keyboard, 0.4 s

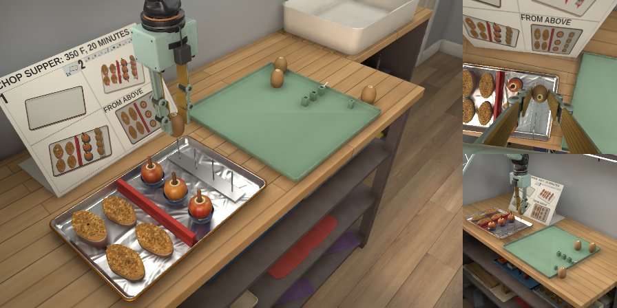R -143 586 823, 0 100 0, 67 0 74, 44. Camera 728, -1 65 76, 100 1 0

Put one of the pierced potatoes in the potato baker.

> f33 x8
